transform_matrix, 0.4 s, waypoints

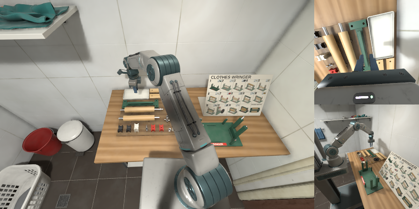R 630 317 929, 0 0 -100, 100 -6 0, 17. Base. Camera -1 152 1567, 62 1 -78, 2 -100 0
matrix: 0.057 0.998 -0.003 0.630 0.998 -0.057 0.000 0.317 0.000 -0.003 -1.000 0.929; gripper: 0.017
base: 0.000 0.000 0.000

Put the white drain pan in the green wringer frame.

matrix: -0.059 0.998 0.000 0.643 0.998 0.059 0.007 0.349 0.007 0.000 -1.000 0.907
base: 0.000 0.000 -0.001
